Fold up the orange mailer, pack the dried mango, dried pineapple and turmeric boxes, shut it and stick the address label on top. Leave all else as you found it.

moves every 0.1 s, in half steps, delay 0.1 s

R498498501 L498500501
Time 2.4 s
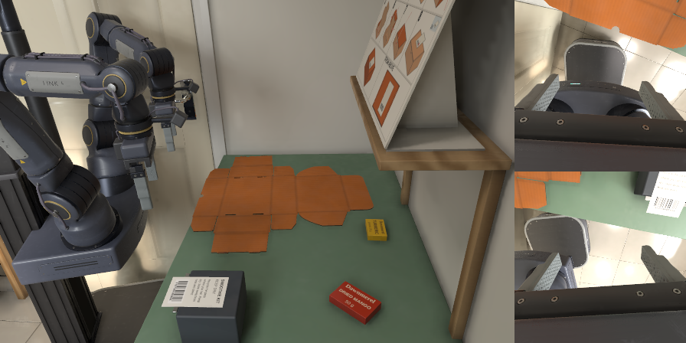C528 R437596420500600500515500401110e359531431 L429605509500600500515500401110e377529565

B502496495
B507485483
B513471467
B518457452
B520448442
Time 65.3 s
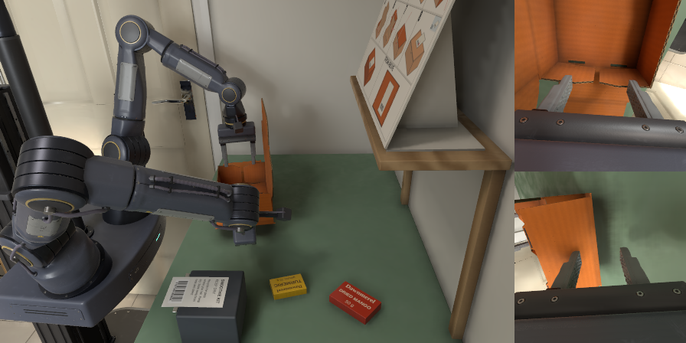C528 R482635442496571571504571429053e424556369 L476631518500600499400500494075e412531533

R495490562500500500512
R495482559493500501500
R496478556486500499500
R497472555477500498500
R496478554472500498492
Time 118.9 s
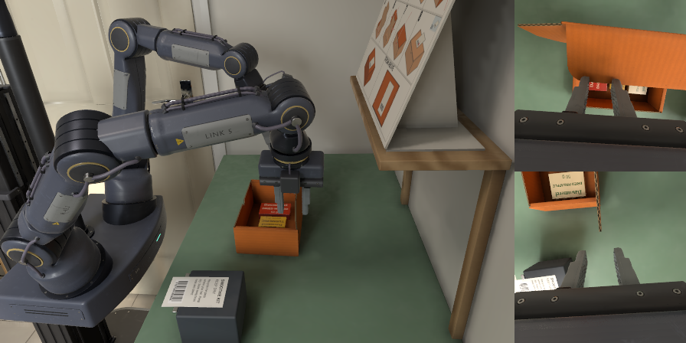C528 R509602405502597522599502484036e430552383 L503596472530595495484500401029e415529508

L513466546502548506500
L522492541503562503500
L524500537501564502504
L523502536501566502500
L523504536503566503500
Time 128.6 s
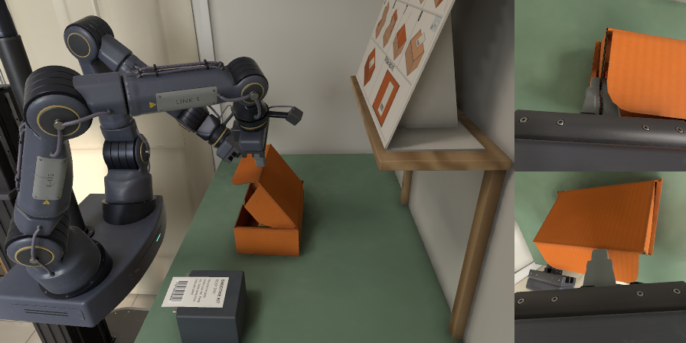C528 R495596446506591540485540410000e417538396 L494618484574566489489496401002e393527498

hold
hold
hold
R497506500 L497500500500500500490
R497512500 L497500500500500500516
R499516498
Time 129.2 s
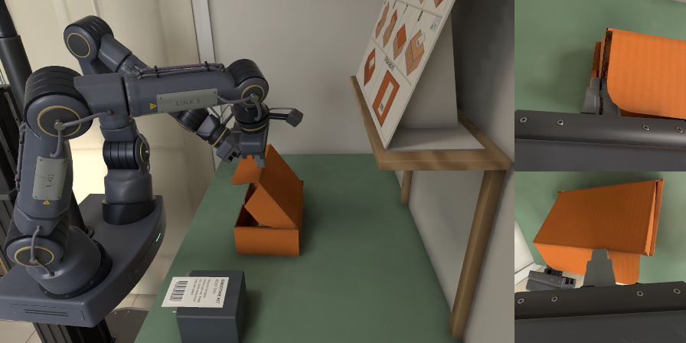C528 R495597446506591540485541410000e417538396 L494618484574566490489497401002e393527497

R497516497502500499500 L495498504
R497510500 L483492520503504500500
R497504500 L473484539507508502500
L485476553505498509500e492496636
R497506500 L504472554499480517500
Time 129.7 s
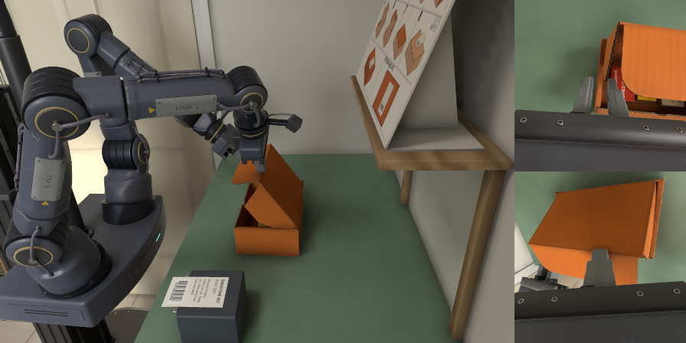C528 R494599446507591541485542410000e417538395 L491616489573567489486499401018e390526505

R490510501 L521472540494464526500
R481516503 L526472525493454532500
R476520502 L526474515493450535500
R476520502 L525478508493452535500
R479520503 L524478506492454533500
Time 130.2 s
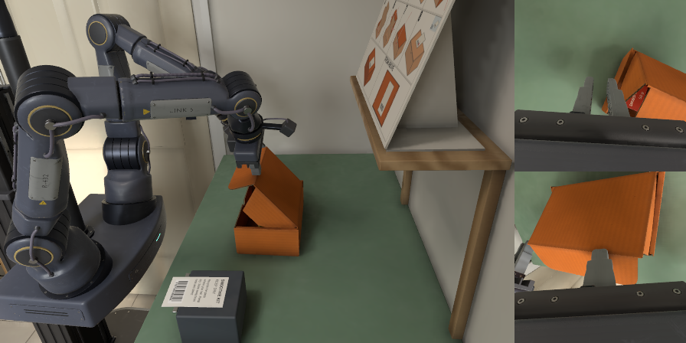C528 R490602447507591541485542410000e414537394 L497609498551585509526495404018e400527516

R480520501 L526478506492454533500
R486514502 L540478500491464536500
L559482492491478539508
L577488479490506535500
L590496467489530530521
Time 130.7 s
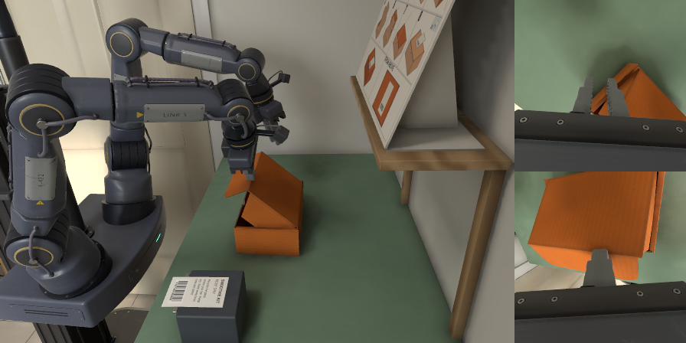C528 R488605447507591541485542410000e413537394 L510605496519597512548501412019e423533499

L589500456490546525500
L575506443491550521520
L536510422493550514500
L499516403497550505511
L476518395499546498500
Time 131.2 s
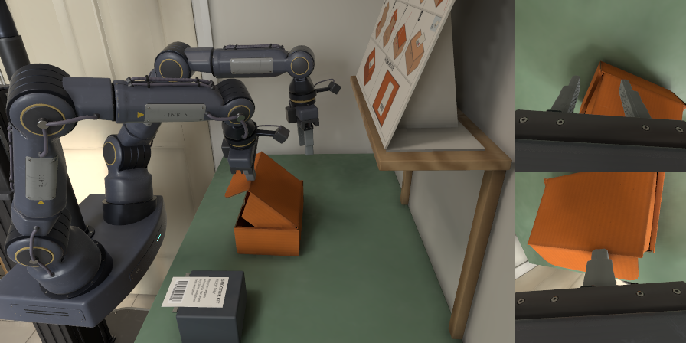C528 R488605447507591541485541410000e412537394 L525607482504600501512501401060e444546495

L467524397499542498506
L462536419499530498500e481496466
L459548443500516500500
L459552464500506500500
L464548476
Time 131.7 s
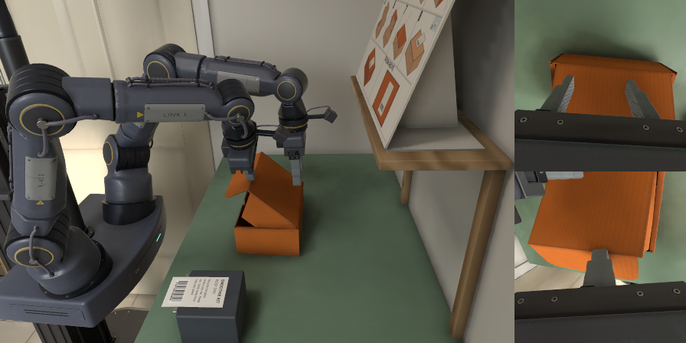C528 R488605447507591541485541410000e413536394 L516616461505600500485501401070e440545487

L478526490
L492508497
hold
hold
R477498507497500490500 L495504504
R455496515495502478500 L494508505
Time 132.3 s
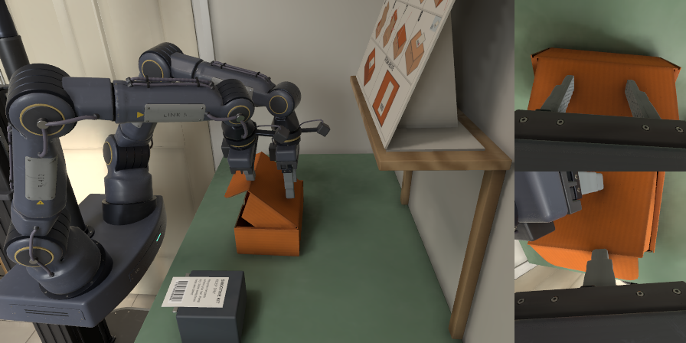C528 R488605447507591541485541410000e411536393 L512621459505600499484500401070e438544486

R433508523493506467500 L493506504
R430526526492508460500
R447540521493508464500 L496504501
R473544515496506477500
R497542505498502489500
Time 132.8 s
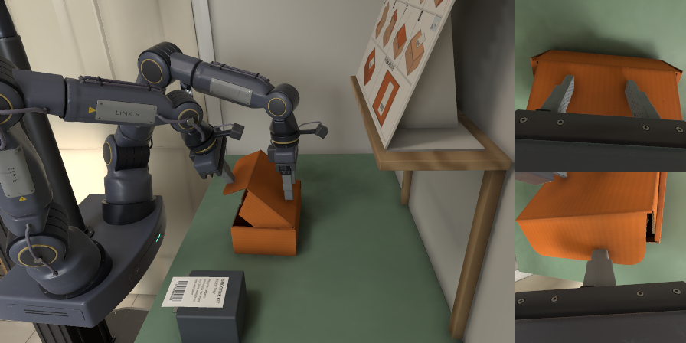C528 R475609452533588535491539408000e394530391 L511623459505600499484500401070e438544486

R510536499 L498502501
R517530499 L496502501
R519528497 L494502502
R521524497 L494502502
R520520496
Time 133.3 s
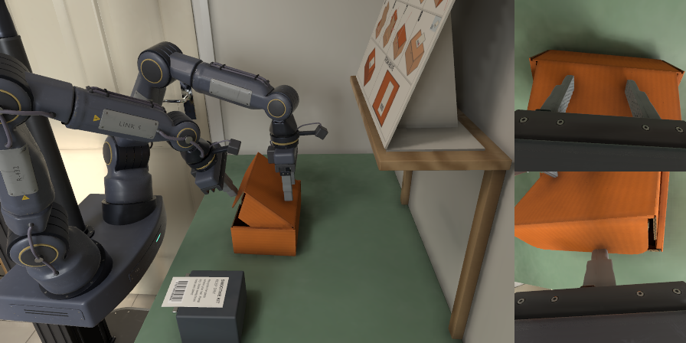C528 R477618452538586534493539408000e398531393 L511623459505600499484500401070e437544486

R519516497 L496504501
R516514497 L496504501
R507512499500500503500 L493506501500500500500
R500514500501500507500 L491510502
R494514502502498509500 L491512502
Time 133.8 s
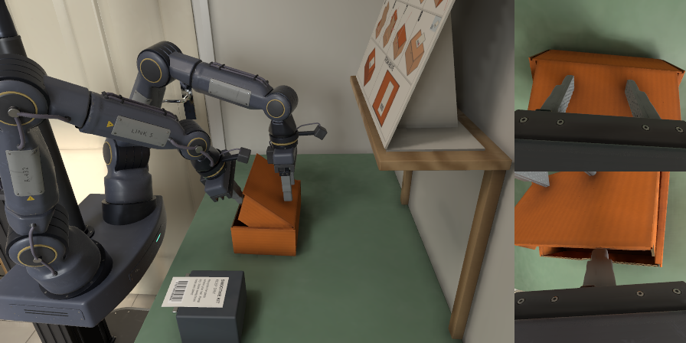C528 R481623451536587534492539408000e404533394 L511624459506600499484500401069e437543486

R491514502502498509500 L491512502
R490514503502498506500 L491512502
R490514503501500504500 L491514502
R490506501 L491518502
R487496500 L491522502
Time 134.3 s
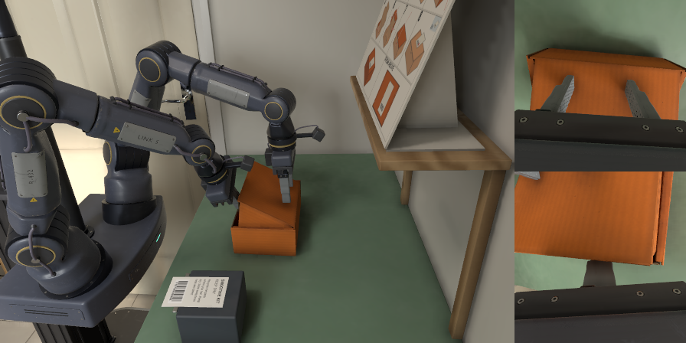C528 R479627452530588536491540409000e406534394 L510626460506600499484500401069e436543486

R477476491 L493526501
R466460476 L494528502
R467452446 L496528501
R471454420 L498524501
R479464418 L498516501
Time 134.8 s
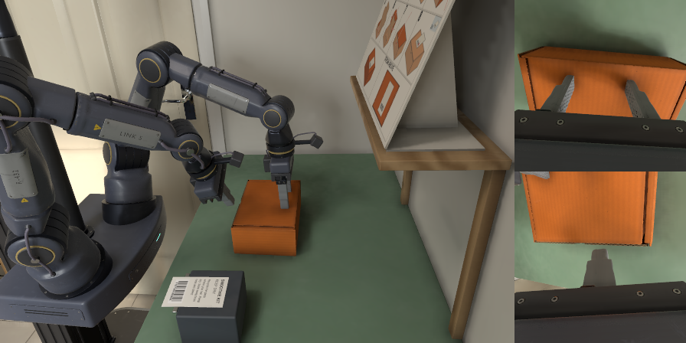C528 R472620444530588535491540409000e393531387 L509630460505600499484500401069e437543486

R488476437 L498514501
R493488464 L498494501
R498494489 L497472503
L496452501
L496446501
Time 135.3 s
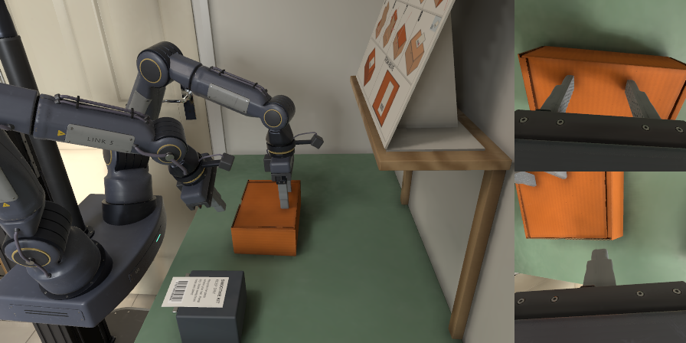C528 R471615432530588536491540409000e387531385 L509627460505600499484500401070e436542487

L498466501
L498486501
hold
hold
hold
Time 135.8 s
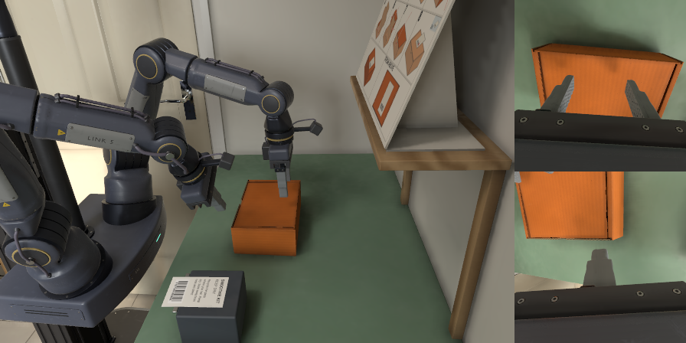C528 R471615433530588535491540409000e387531385 L508621460505600499484500401070e435541488

hold
L498500501
L500500503
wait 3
R486494480510504497508
R471490457523510490512
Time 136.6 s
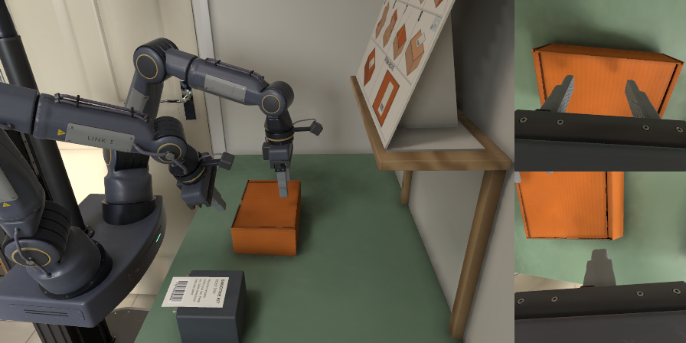C528 R470615432531588537490542410000e385531384 L509621460505600499484500401070e435541488

R452492425538516486500
R442498408548520482514
R438504397554522480500
R438506397556522479505
R440512396556522476500
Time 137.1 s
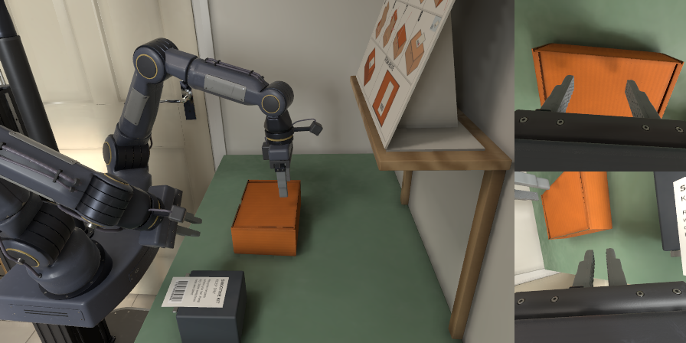C528 R456615408551560561485576437021e366531385 L508621460505600499484500401070e435542488

R441518398554522477504
R442526395553524479500
R440532393553522479500
R443538396553522479500
R452542407550520481500
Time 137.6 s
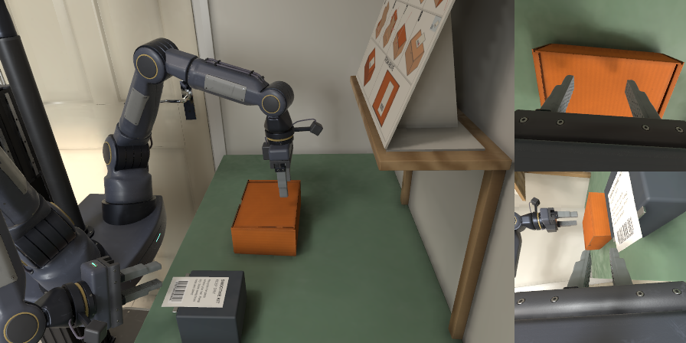C528 R441622381573517566494598481025e389539369 L509621460505600499484500401070e435541488

R483546449538514486500
R515540495522506492500
R521524516
R509508511
hold
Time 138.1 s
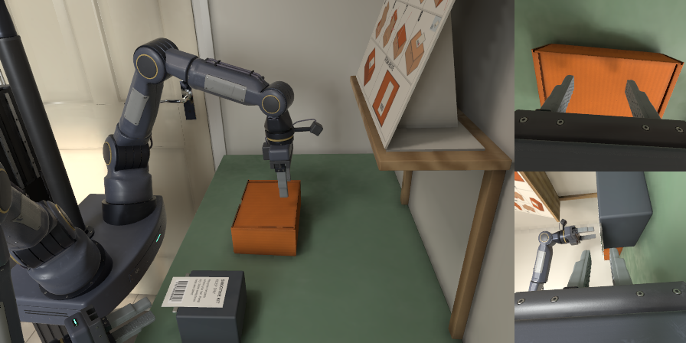C528 R441630375578500562500600500025e400553354 L509621460505600499484500401070e435541488

hold
hold
hold
R500500503
hold
R500498503
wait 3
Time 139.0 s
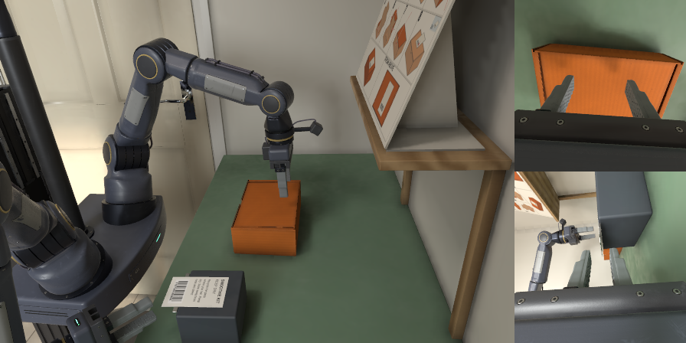C528 R442630375578500563500600500025e401554354 L508621460505600499484500401070e435541488

R513500515
R529500528
R536500533
R531498527499500498475
R517498517
R506498508
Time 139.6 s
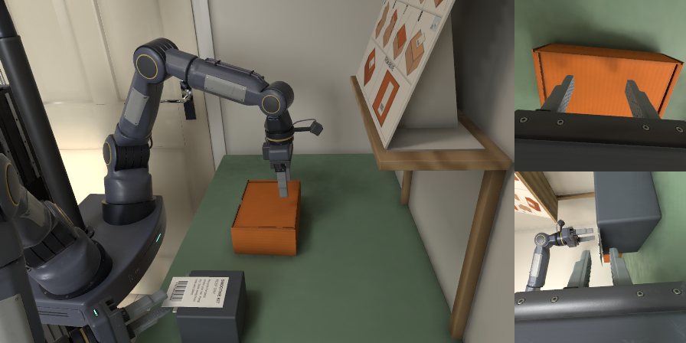C528 R449630381578500563500600500025e403553356 L509621460505600499484500401070e435541488

hold
hold
hold
hold
hold
R498496501
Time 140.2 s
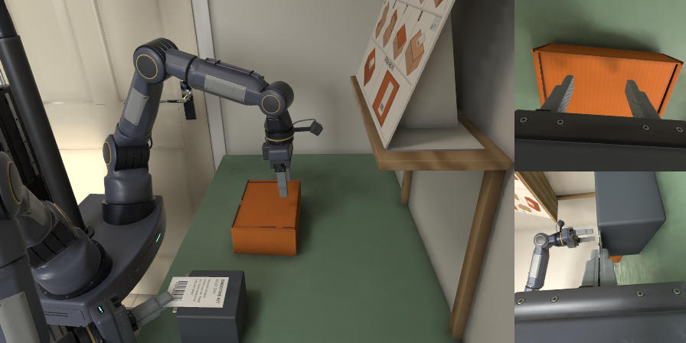C528 R449630381578500563501600500000e403553356 L508621460505600499484500401070e435541488

R498484501
R500468503
R504448502
R512434505
R527432522
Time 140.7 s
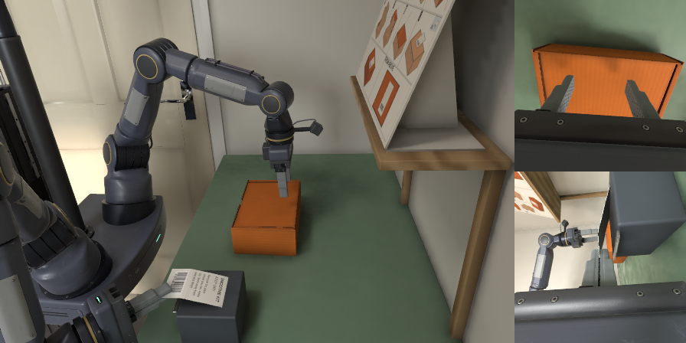C528 R450621381578500563500600500000e397545362 L508621460505600499484500401070e435541488

R539442548500502500500
R550464581
R557482607500504500500
R560494620
R560496622500504500500 L497498500500500500475
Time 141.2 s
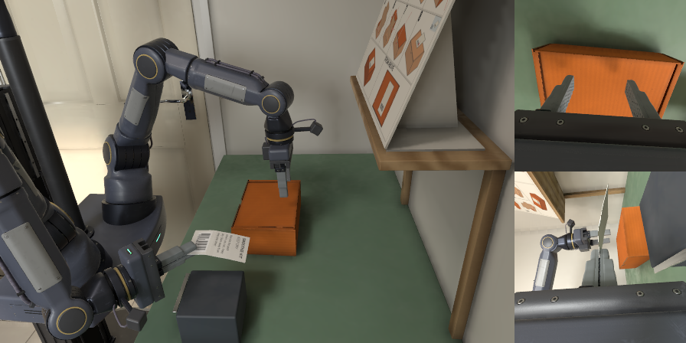C528 R464613402579500561500600500000e394538372 L509621460505600499484500401070e435542488

R559496621 L496490493
R555496619500504500500 L494482484500500503466
R552500616 L494472474500500506500
R547504613 L495468470500500506500
R540508605500502500500 L495470473501500504500
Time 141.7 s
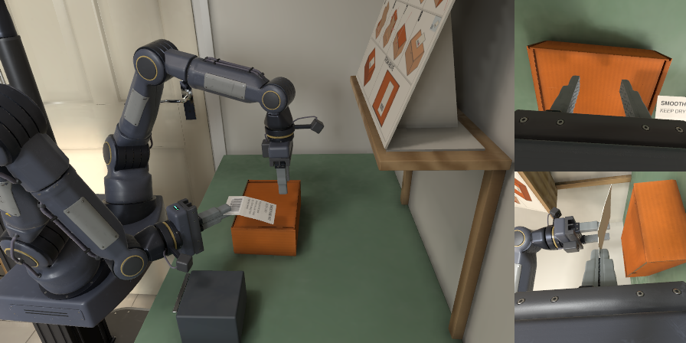C528 R478612432580500560500600500000e408540379 L508616455502600499484500401040e436543486

R532510596500504500500e571514552 L493476480501500504500
R526510586 L494486490
R519508571499502498500 L497494497
R511506541
hold
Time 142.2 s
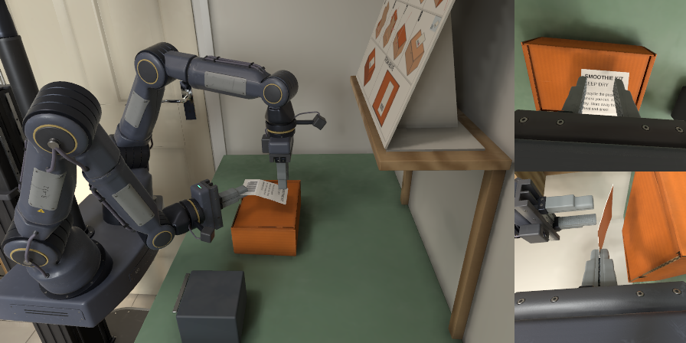C528 R484615451581500558500600500000e422543390 L507613452500600500484500401036e436544484

hold
hold
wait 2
R499498498
hold
hold
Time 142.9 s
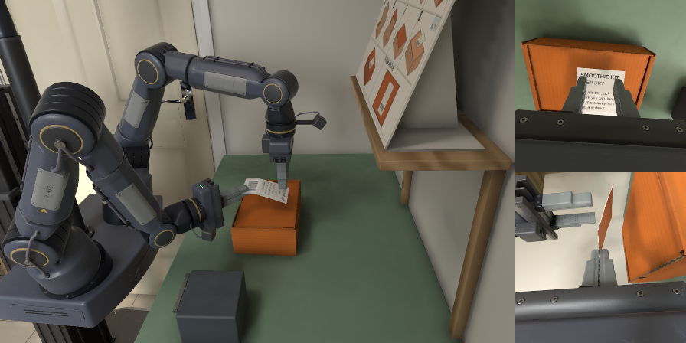C528 R484615451582500558501600500000e422543390 L507613452500600500484500401036e436544484

hold
R503514503 L500528503
R505530503 L500556503
R508540503500502503500 L500572503
R505534503 L501564502
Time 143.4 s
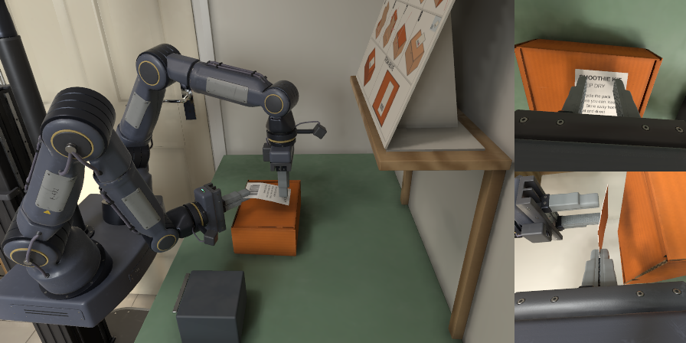C528 R486620451582500558500600500000e428547391 L508622452500600500484500401036e438545483

R501522504 L500552503
R500508503500500500510 L500536503e507512486
L498518501e502506490
R496496501
L498508501
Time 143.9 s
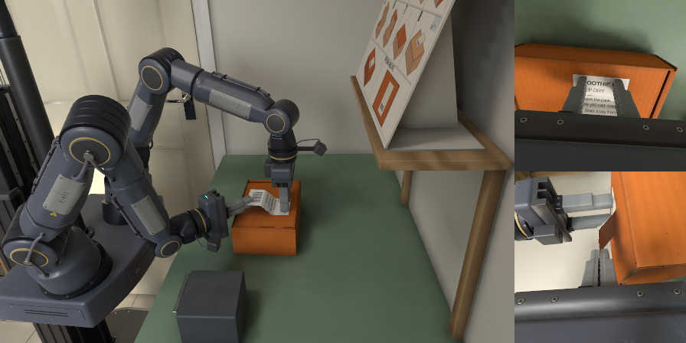C528 R486623452582501557499600500008e431549392 L508630452500600500484500401036e439547481

R496500498
R484500490
R469500479
R462502474
R464508476
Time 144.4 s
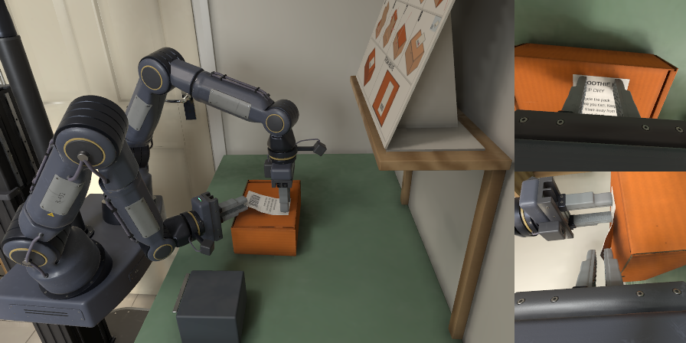C528 R482623449582501557499600500010e430549390 L508630452501600500484500401036e439546481

R477518485
R490528495 L496508501
R498520501 L480508504
L460508508
L438508511
